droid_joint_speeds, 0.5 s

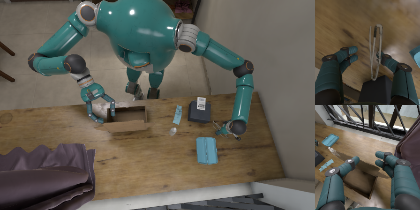R joints 78 49 -33 128 59 -79 128, 491 -9 685, 55 57 -61, 72 -70 0, 37, tips 0 -28 146, 12 26 147, -12 26 147. L joints 8 77 4 90 72 -95 141, 315 598 395, -20 8 -98, 74 -64 -21, 44, tips 0 30 145, 12 -31 147, -12 -31 147. Torso joints 439. Base. Camera 617 217 1354, -33 -4 -94, -26 96 5

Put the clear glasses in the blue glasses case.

[0.00, 0.00, 0.00, 0.00, 0.00, 0.00, 0.00, 0.70, 0.000, 0.000, 0.000, 0.000, 0.000, 0.000, 0.000, 0.000, 0.000, -0.22, 0.04, 0.17, 0.02, 0.05, 0.04, -0.07, 0.46, 0.000, 0.016, -0.004, 0.000, -0.011, 0.000, 0.000, -0.009, 0.000, 0.000, 0.000, 0.000, 0.000]
